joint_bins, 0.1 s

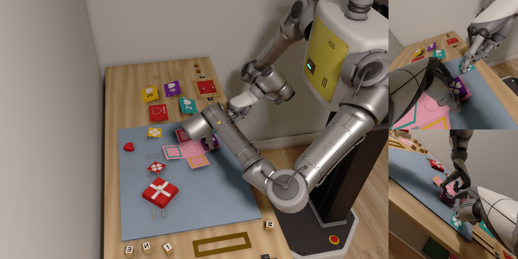R joints 19 25 -74 141 -23 -104 66, 393 -46 52, 19 3 -98, 97 14 19, 0, tips 27 85 102, 31 119 131, 6 44 70, -11 41 63. L joints 48 36 -55 107 88 -67 -12, 497 -4 32, -34 -4 -94, -8 100 -1, 23, tips 15 -23 122, 17 -78 123, 7 -48 74, -11 -44 66. Torso joints 710. Base. Camera 720 895 942, -13 -72 -68, -98 18 0

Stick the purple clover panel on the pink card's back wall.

128 130 130 122 130 136 131 0 128 128 128 128 128 128 128 128 128 128 128 128 126 130 125 135 114 132 132 50 128 128 128 128 128 128 128 128 128 128 128 128 128 128 128 128
